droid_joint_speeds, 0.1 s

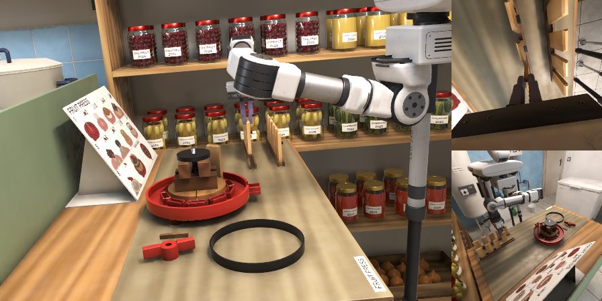R joints -15 104 79 107 73 96 -4, 591 -302 140, 0 0 -100, -100 0 0, 9. Torso joints 619. Base. Camera 668 1052 432, 0 -96 -27, -100 2 -8

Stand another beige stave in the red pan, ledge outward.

[-0.58, -0.01, -0.33, 0.29, -0.14, 0.21, 0.62, 1.00, 0.000, 0.000, 0.000, 0.00]
